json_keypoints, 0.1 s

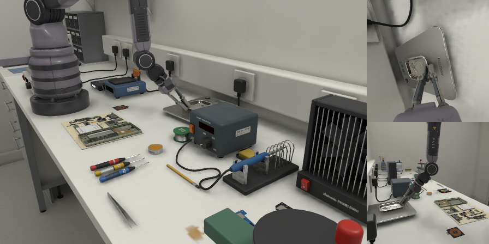R 369 302 43, 21 59 -78, 8 -81 -58, 2. Camera 1163 -242 368, -77 52 -37, 57 82 -2
{"arm": {"points": [344.1, 232.0, 137.0, 367.9, 311.3, 49.4, 369.6, 293.3, 36.4]}}

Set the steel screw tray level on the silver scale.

{"arm": {"points": [343.0, 247.6, 142.6, 368.2, 313.0, 44.6, 369.9, 295.0, 35.2]}}
